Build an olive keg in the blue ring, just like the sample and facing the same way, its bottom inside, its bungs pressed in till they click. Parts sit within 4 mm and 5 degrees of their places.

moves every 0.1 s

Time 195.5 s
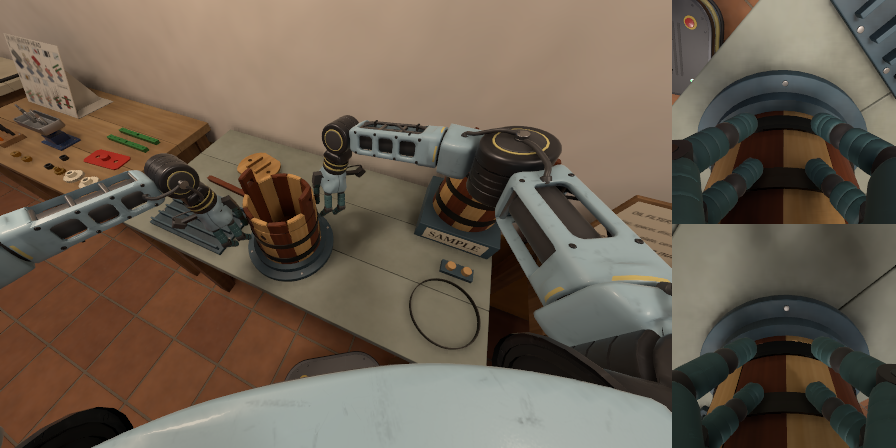C555 R495625356481598493538500407036t518474631i519526631m481524631r481476630e565554314 L437625333519598508462500593035t519526631i519474631m481476630r481524631e385559265 E491555

Rr500497501
L500499499
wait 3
L501499499
R503499499 L502499499
hold
hold
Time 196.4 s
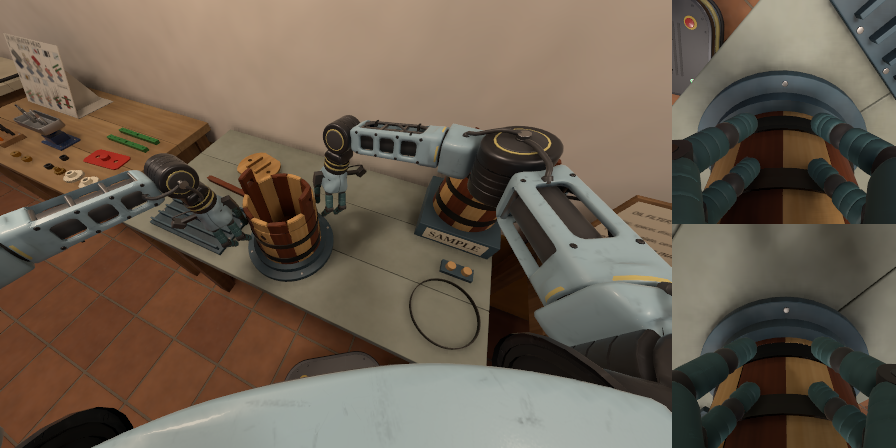C555 R495625356481598493538500407036t518474631i519526631m481526631r481474631e565554314 L437625333519598508462500593035t519526631i519474631m481474631r481526631e385559265 E491555

hold
L501499499
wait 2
R503492499 L499492498
R505485500 L497485496
R507478501 L492474487
R508477501 L489467476
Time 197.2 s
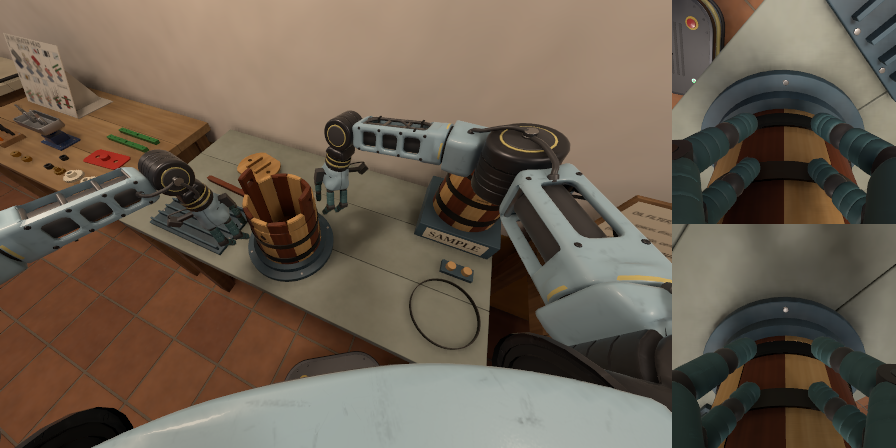C555 R496622356481598493538500407036t518474631i519526631m481526631r481474631e567553314 L437622332519598508462500593035t519526631i519474631m481474631r481526631e384558263 E491555

R506482501 L486463461
L487464451
L496466458
L507469473
L515477492
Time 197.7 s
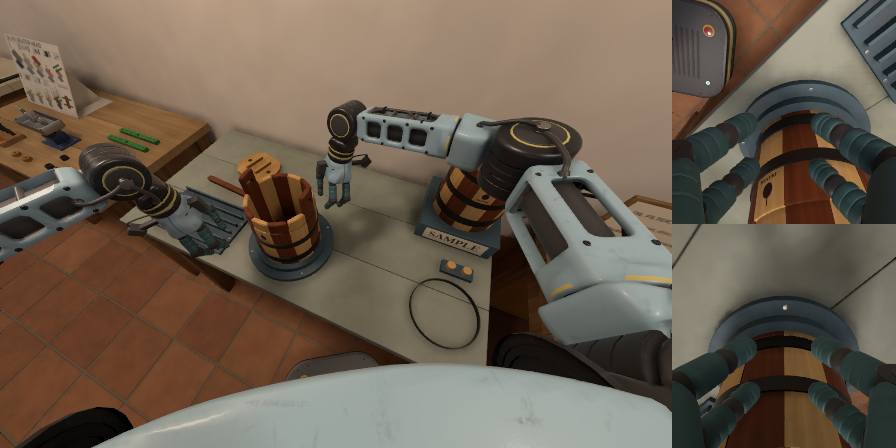C555 R498617357481598493538500407036t518474631i519526631m481526631r481474631e568551315 L433608318519598509462499592035t519526631i519474631m481474631r481526631e378553251 E491555

L517487505
L513494508
hold
hold
hold
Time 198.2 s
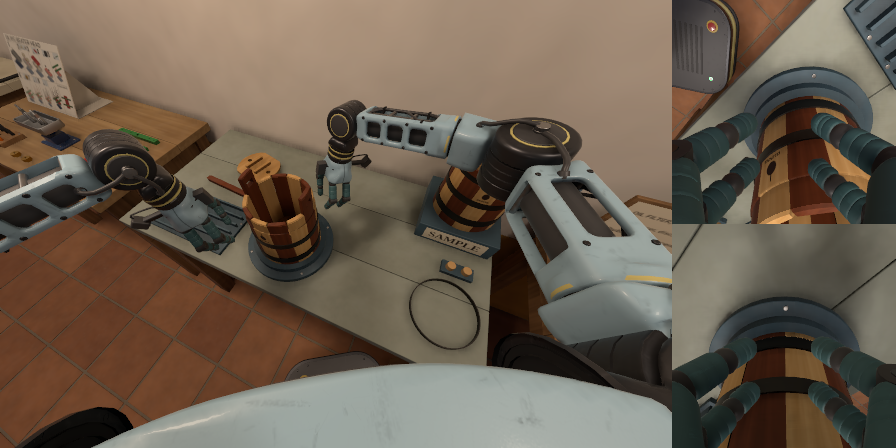C555 R498617357481598493538500407036t518474631i519526631m481526631r481474631e568551314 L437604319519598508462500593035t519526631i519474631m481474631r481526631e379552254 E491555

hold
L501500500
hold
B494496500
B484489500
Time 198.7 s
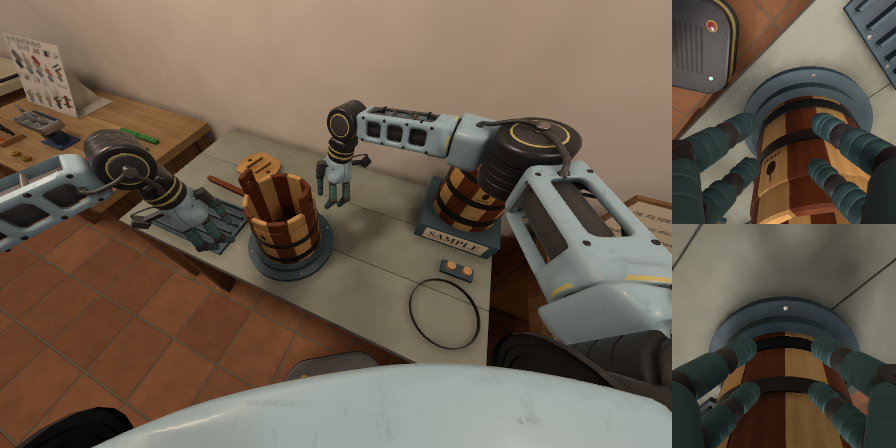C555 R498617357481598492538500407036t518474631i519526631m481526631r481474631e568551314 L437605319519598508462500593035t519526631i519474631m481474631r481526631e379552254 E491555

B472480501
B463473501
B455468502
B449464502
L500500500 B446462502
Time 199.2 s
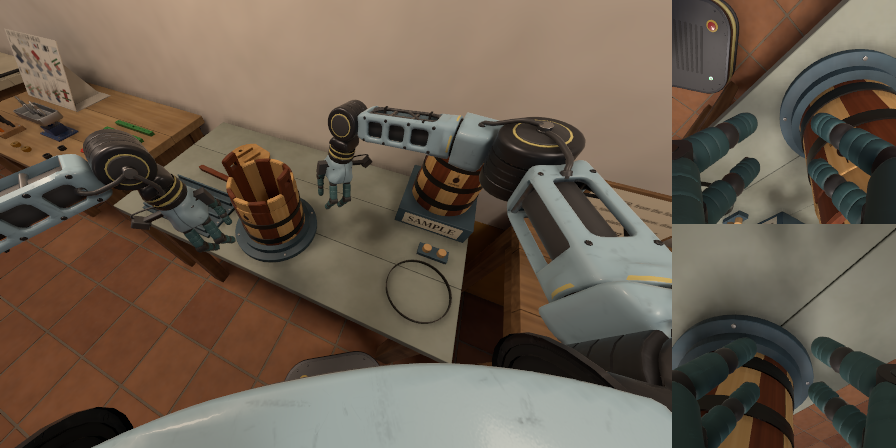C555 R498617357481598493538500407036t518474631i519526631m481526631r481474631e568551314 L437604319519598508462500593035t519526631i519474631m481474631r481526631e379552254 E491555

B446462501
B450464501
B455468501
B463474502
B473481501
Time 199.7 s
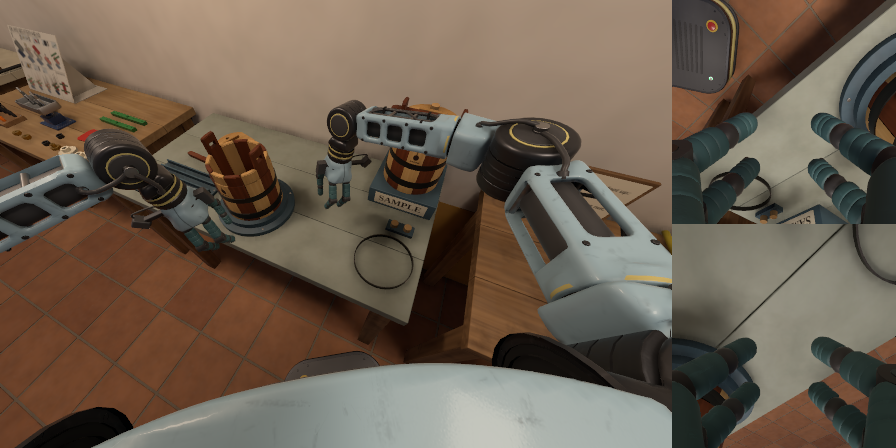C555 R497617357481598493538501407036t518474631i519526631m481526631r481474631e568551314 L437604320519598508462500593035t519526631i519474631m481474631r481526631e379552254 E491555

B485489501
hold
hold
hold
hold
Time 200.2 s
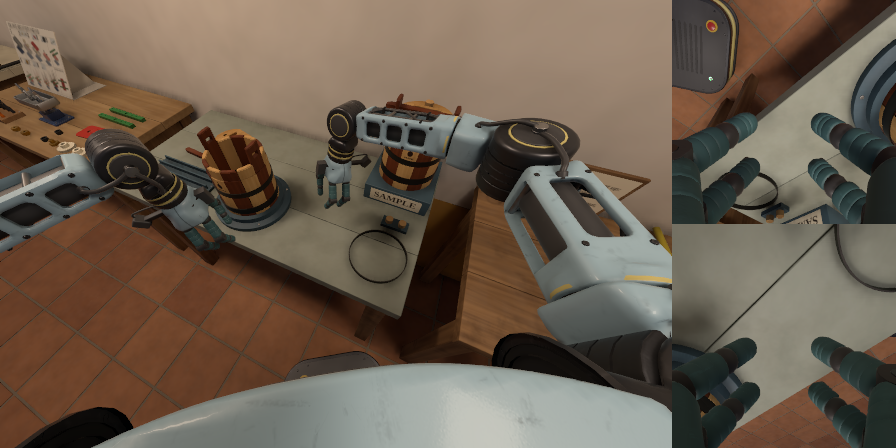C555 R498617357481598492538500407036t518474631i519526631m481526631r481474631e568551314 L437605319519598508462500593035t519526631i519474631m481474631r481526631e379552255 E491555

hold
hold
hold
hold
R506502498 L507503500
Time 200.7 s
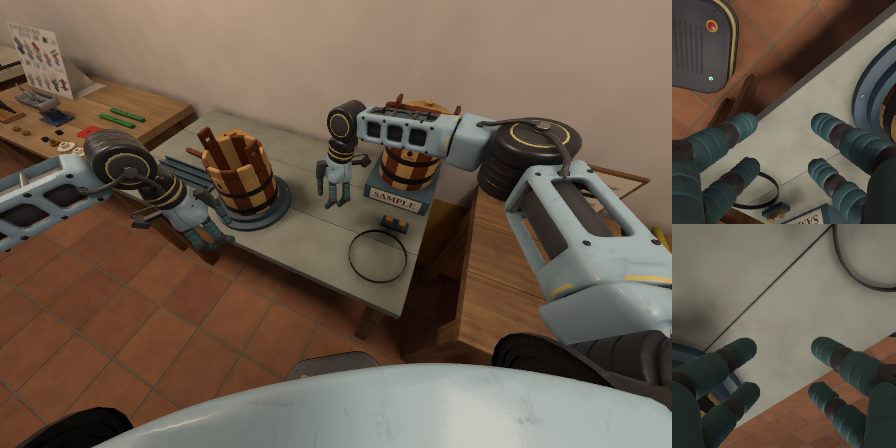C555 R498617357481598493538500407036t518474631i519526631m481526631r481474631e568551314 L437604319519598508462500593035t519526631i519474631m481474631r481526631e379552255 E491555

R515505495501501499500 L516508500500501501500
R531510491501502498500 L532516501499502503500
R545516487501503496500 L547524503499503504500
R557521484501503495500 L559531505498504505500
R563524483502504495500e547501485 L566535505498504505500
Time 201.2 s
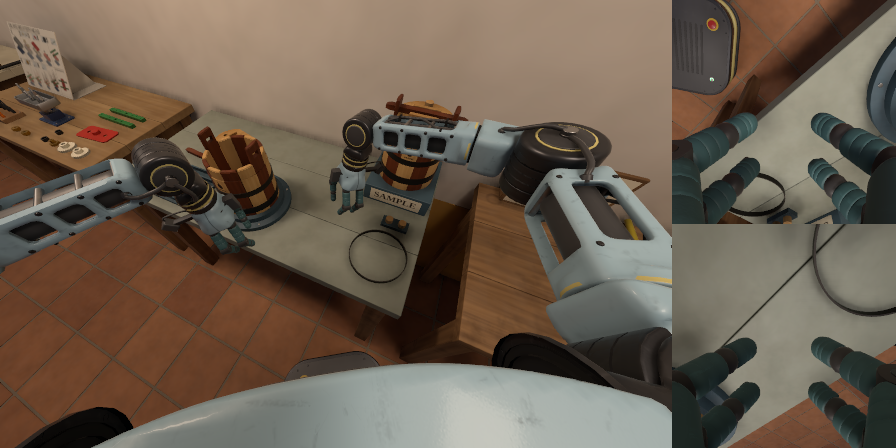C555 R509621354484599495535500406036t518474631i519526631m481526631r481474631e578552312 L449611320516599506465500594035t519526631i519474631m481474631r481526631e384555265 E491555

R566525482502504495500 L569537505498504506500
R567526481502504494500 L570538504499504506500
R568526480501504494500 L570538504499504505500
R568526480501504494500 L570538504499504505500
R567525480501504494500 L569538505499504505500
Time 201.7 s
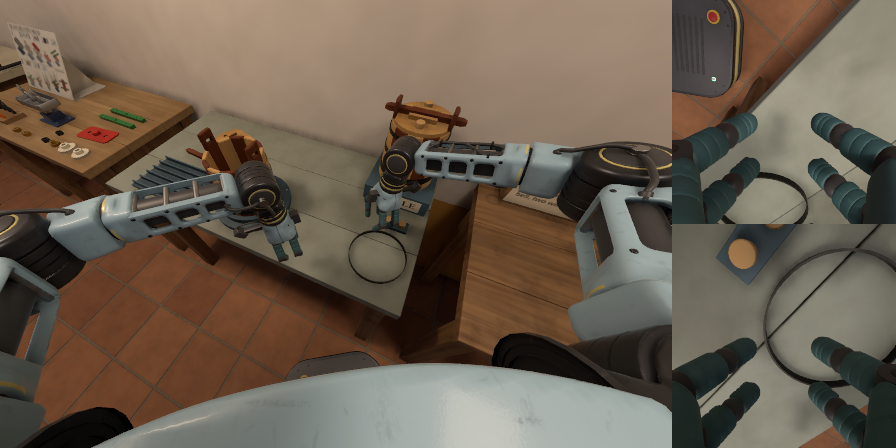C555 R535632347491600498530501405036t518474631i519526631m481526631r481474631e597554303 L475626322508600502470501595035t519526631i519474631m481474631r481526631e404563284 E491555

R566525480501504494500e536501472 L569538505499504505500
R564525481501504494500 L567537505500504505500e574517525
R560523483501504494500 L563534504500504505500
R548518486 L551527503500503504500
R534513489500502497500 L537520502
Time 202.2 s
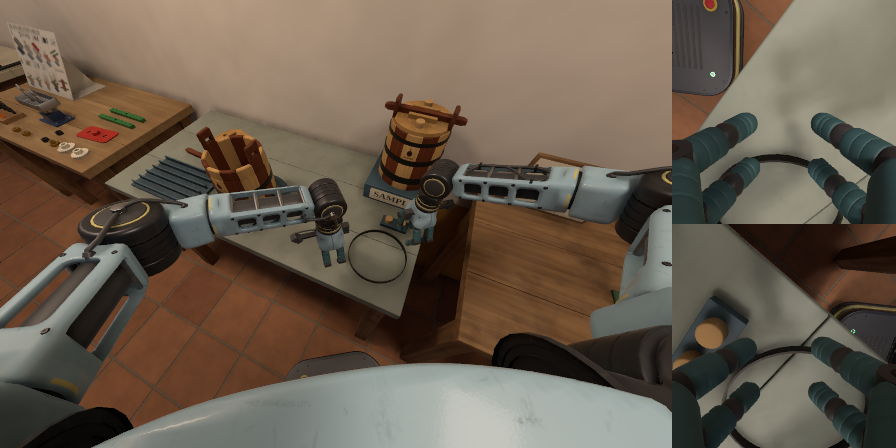C555 R559641341498600500525501403036t518474631i519526631m481526631r481474631e609553292 L499640324501600500475501597035t519526631i519474631m481474631r481526631e431569293 E491555

R519507493 L521512501501501501500
R508502496500501498500
hold
hold
hold
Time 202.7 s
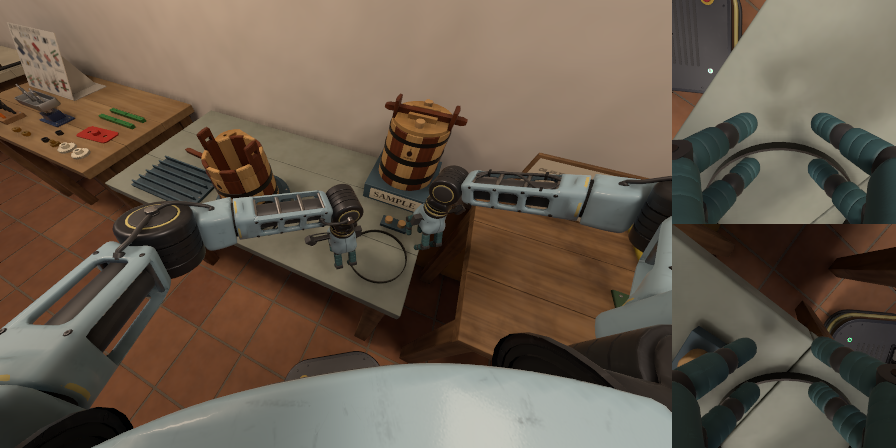C555 R564643339500600500524500403036t518474631i519526631m481526631r481474631e611554290 L505643325500600500476500597035t519526631i519474631m481474631r481526631e437571294 E491555

hold
hold
hold
R498499499 L498499499
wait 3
R498504498 L498504498
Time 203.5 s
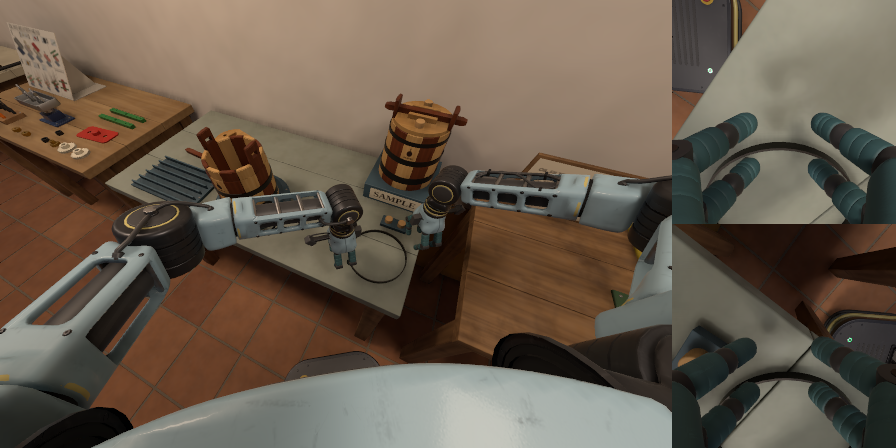C555 R563643339500600500524500403036t518474631i519526631m481526631r481474631e611554290 L505643325500600500476500597035t519526631i519474631m481474631r481526631e437571294 E491555

R497509498 L497509498
R497518497 L497518497499500500500
R498523497 L498523497
R499524497 L499524497
R499520498 L499521498
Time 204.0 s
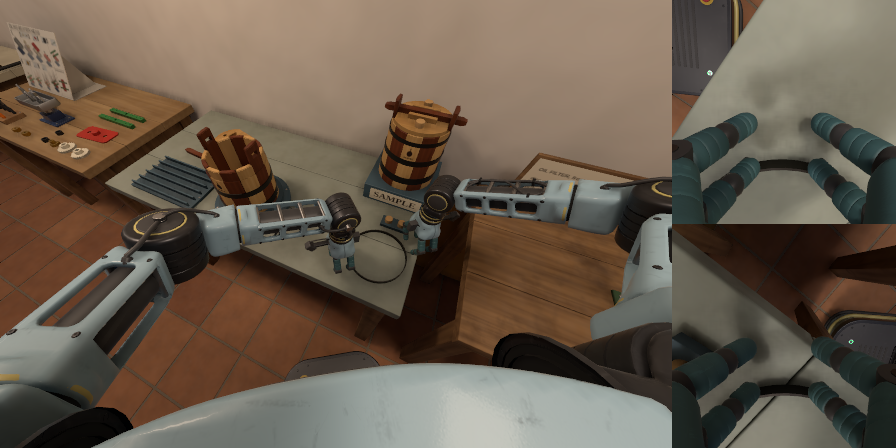C555 R563650339500600500524500403036t518474631i519526631m481526631r481474631e610556292 L504650324500600499476501597035t519526631i519474631m481474631r481526631e438574293 E491555

R499515498501500500500 L500515498
R497510498 L500510499
R496506498 L502506499
R495502498 L504503500
R494500497 L505501501
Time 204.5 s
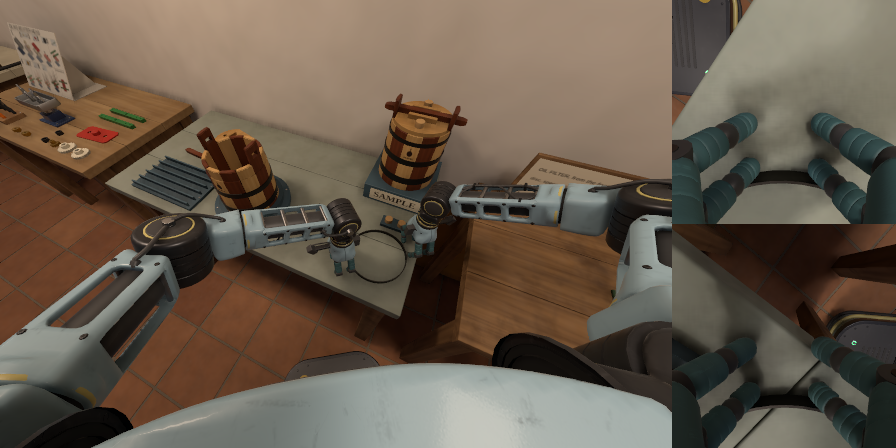C555 R562654338500600500524501403036t518474631i519526631m481526631r481474631e608558293 L505654325500600499476501597035t519526631i519474631m481474631r481526631e440576292 E491555

R493500497 L506500501
R494500498 L505500501
R495500498 L504500500m500499500r500500501
R496500498 L503500500
hold
R497496498 L502497499
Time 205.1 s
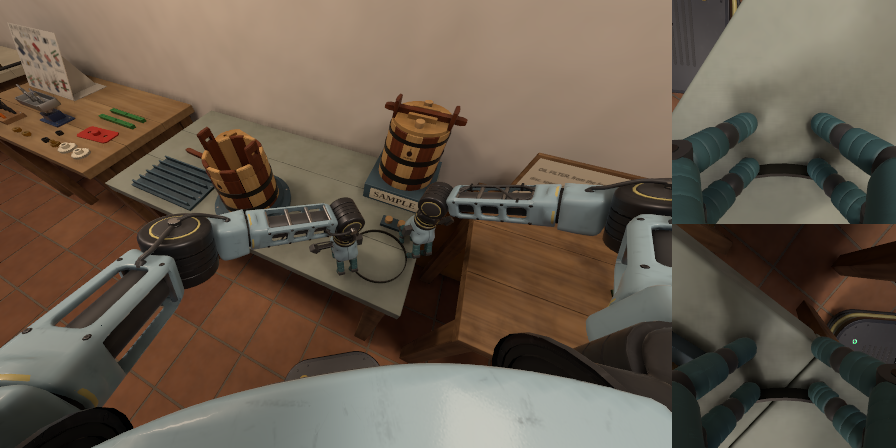C555 R561654338500600501524501403036t518474631i519526631m481526631r481474631e608558293 L507654325499600499476500597035t519526631i519474631m481474631r481525631e442576292 E491555

R497491499m500500501 L502491499
R497481499 L502481499r500501500
R496471499 L500470500r500501500
R490461500500500501500 L494461502501501499500
R483454503500500502500m500501500 L486455505501501498500m500501500
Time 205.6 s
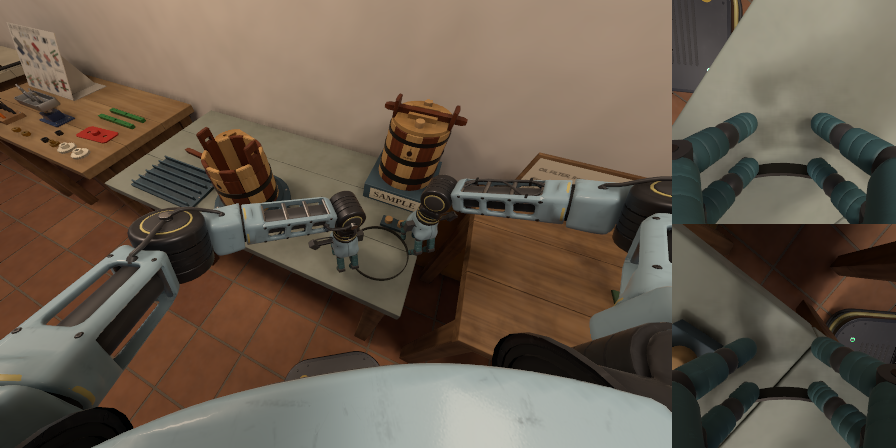C555 R560647338500600501524501403036t518474631i519526631m481526631r481473631e609556292 L506647325499600500476500597035t519526631i519474631m481473631r481525631e439573293 E491555

R471452507499501503500 L474453510501502497500
R461452511499502504500r500501500 L463452515r500502500
R453453513499502504500e479486522 L456453519500502496500
R450454514499502504500 L452453520500502496500
R449454514499502504500 L451454520501503495500
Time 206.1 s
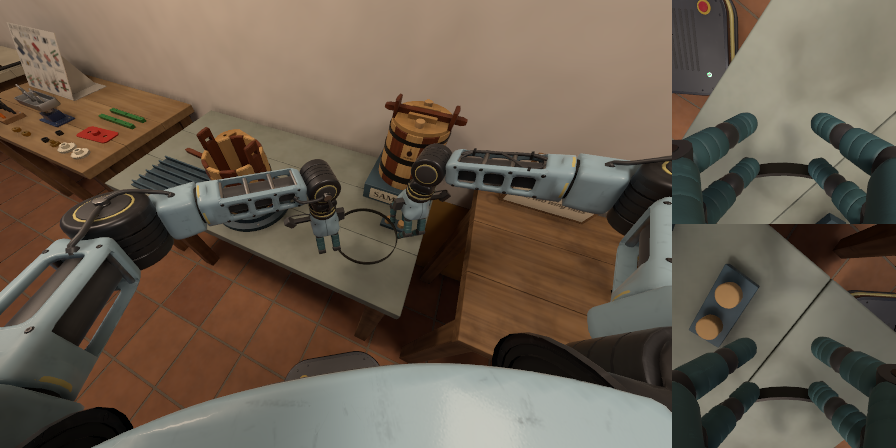C555 R547630342496600500521501402036t518474631i519526631m481526631r481474631e605551296 L493630331503600500478500598035t519526631i519474631m481474631r481526631e425564293 E491555

R448454514499502505500r500501500 L451454520501503496500
R448453514499502505500 L451454520501503496500
R448453514499502505500 L451453520501502496500
R448453514499502505500 L450453521501502496500
R448454514500502505500e463484520 L450454520501502496500
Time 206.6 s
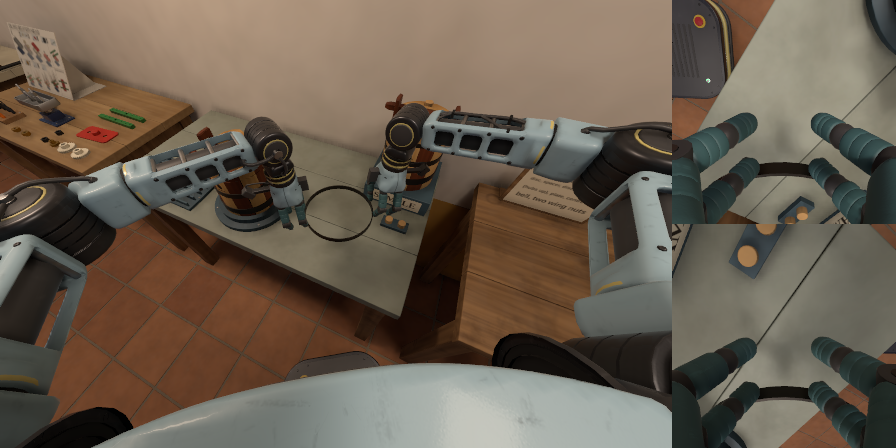C555 R529613349491600498518500402036t518474631i519526631m481526631r481474631e595546304 L474613339509600501482500598035t519526631i519474631m481474631r481527631e410557289 E491555

R448454514500502505500e460483519 L450454520501503496500r500499500
R448454514500502505500r500502500 L451454520501503495500r500499500
R448453514500502505500 L451454520501503495500
R448454513500502505500 L451454520501502496500
R448453513500502505500 L451454520501502496500
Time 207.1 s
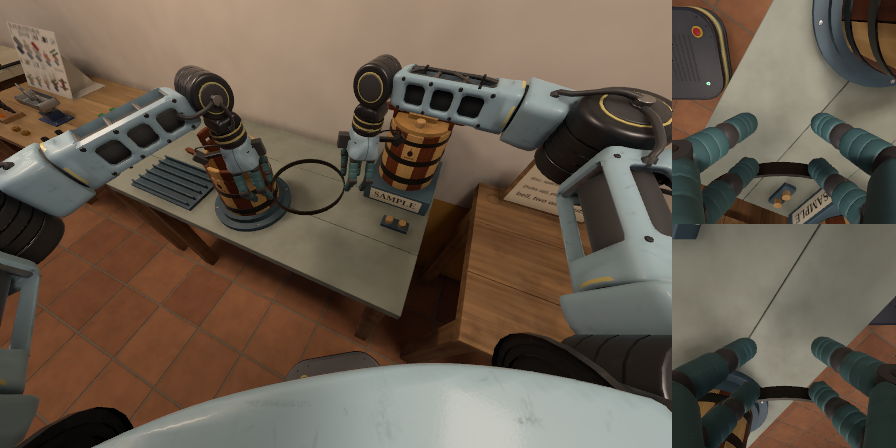C555 R510595355486599498514500401036t518474631i519526631m481526631r481474631e580540311 L455596347514599502486500599035t519526631i519474631m481473631r481526631e402550284 E491555

R449454513500502505500r500501499 L452454519501502496500
R452457512500502505500 L455456518501502496500m500502499
R456461511500502505500m500500499e452485503 L460460516501502496500
R465469508 L469469512
R475477505 L479477509500501498500
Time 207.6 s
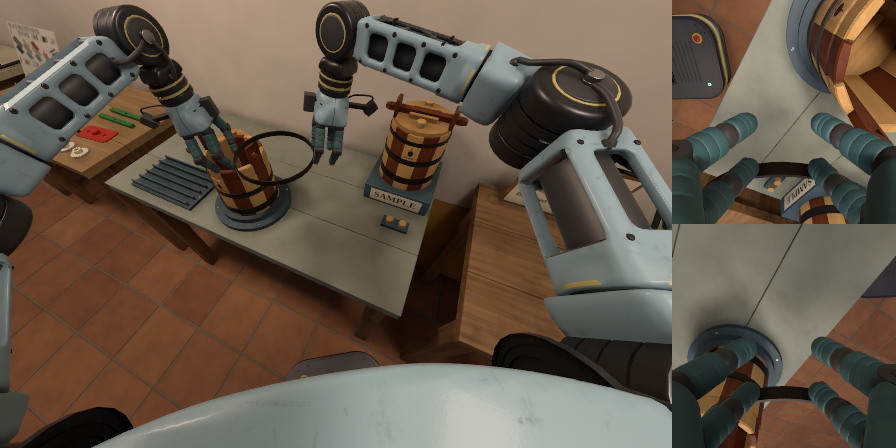C555 R494581360481598498511500401036t518474631i519526631m481526631r481474631e563535313 L439581354519598502488500599035t519526631i519474631m481473631r481526631e401544283 E491555

R485486502r500502500 L489486505
Lm500502500
hold
Rm500500501
Lm500503500
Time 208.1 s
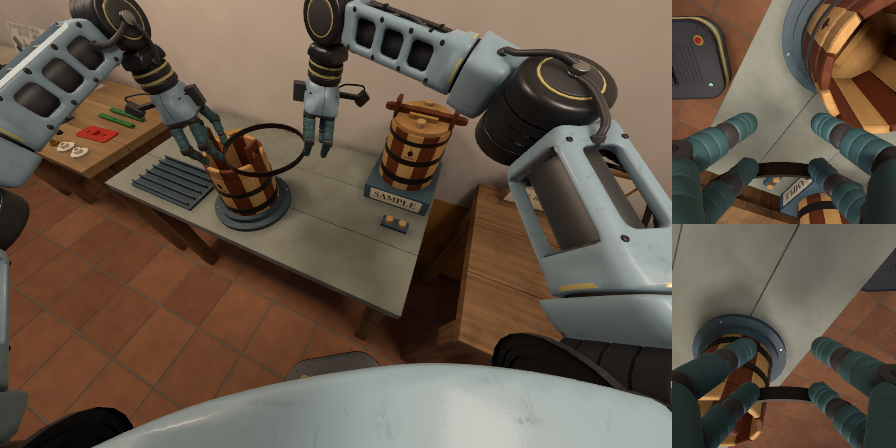C555 R490577361480598498511500401036t518474631i519526631m481526630r481474631e559533313 L434577356520598502489501599035t519526631i519474631m481473631r481526631e402543284 E491555

hold
B501501500
B506505500
B515514500
B527525500
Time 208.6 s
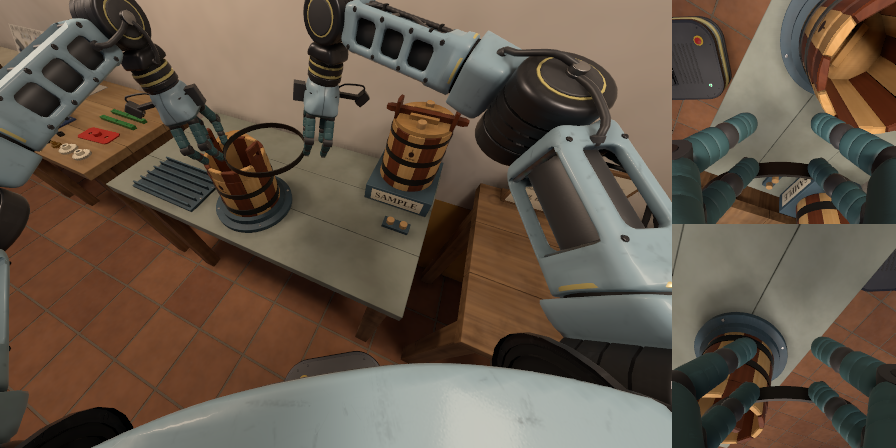C555 R489576362479598499511501401036t518474631i519526631m481526631r481474631e557533314 L434576356520598502489500599035t519526631i519474631m481474631r481526631e400543285 E491555

B537534500
L496502502500500499500 B543540500
L499501501 B545542500
B545542500
B541537500
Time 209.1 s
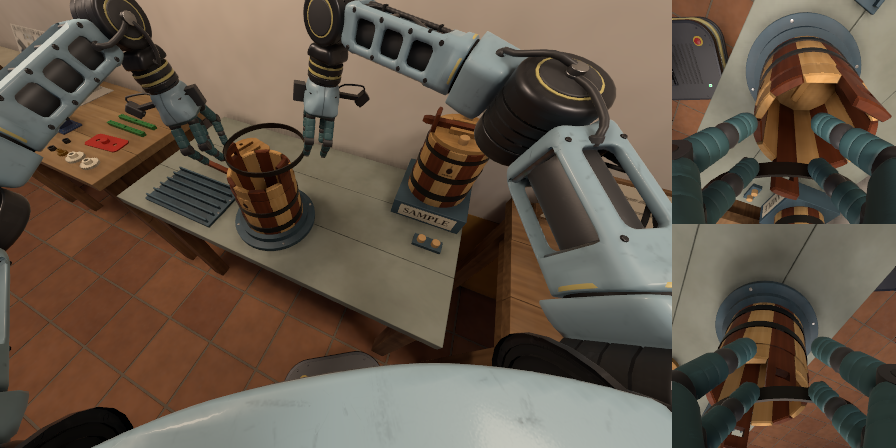C555 R490577361480598498511500401036t518474631i519526631m481526631r481474631e559533312 L434577356520598502489501599035t519526631i519474631m481474631r481526631e403543283 E491555

Lm500504499r500500499 B533531500
R501497496r500503500 B523522500
B512511500
Lm500503500
Lr500499500
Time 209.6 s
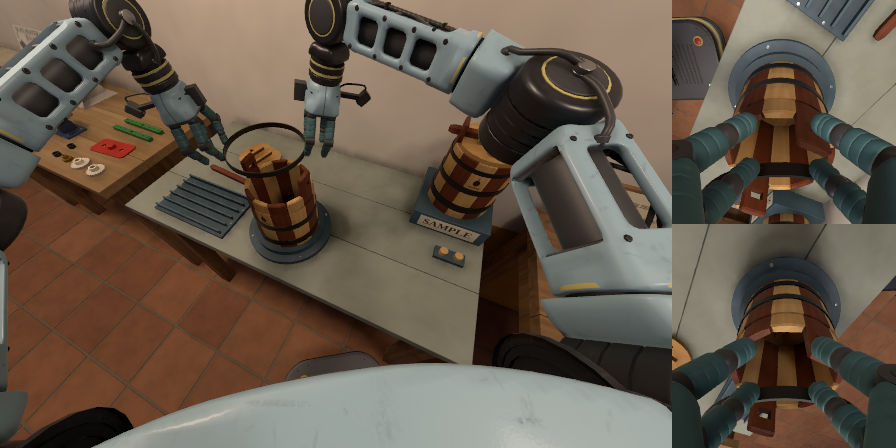C555 R491577361480598498511500401036t518474631i519526631m481526631r481474631e561533312 L435577355520598502489501599035t519526631i519474631m481474631r481527630e403543282 E491555

hold
hold
hold
hold
Rm500499500 Lr500498501
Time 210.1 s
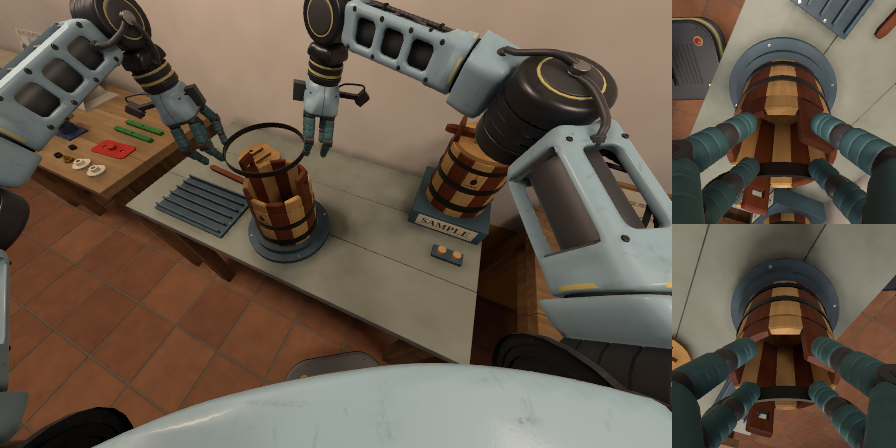C555 R490577361480598498511500401036t518474631i519526631m481526631r481474631e559533312 L434577356520598502489501599035t519526631i519474631m481474631r481527631e402543283 E491555

hold
hold
hold
hold
R498503498m500499499 L503503499
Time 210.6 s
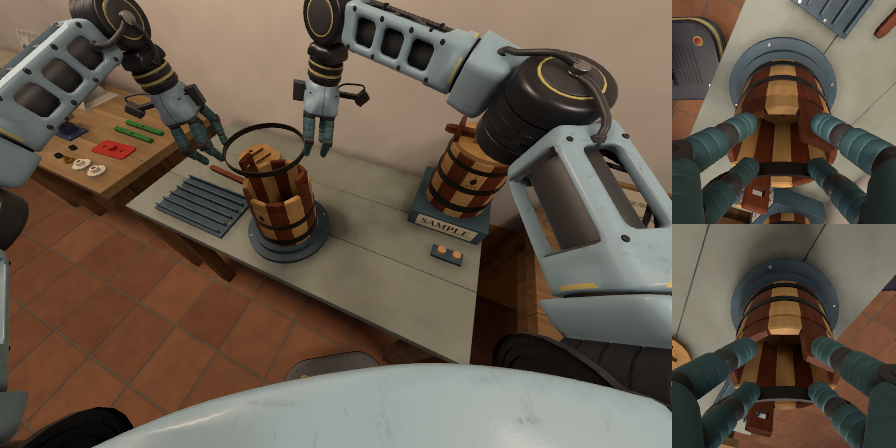C555 R490577361480598498511500401036t518474631i519526631m481526631r481474631e559533313 L434577356520598502489500599035t519526631i519474631m481474631r481526632e402543284 E491555

R499507498 L504506499
R499510498 L504510499
R499511498r500503499 L504511499m500504499r500499499
R499508498 L504508499
hold
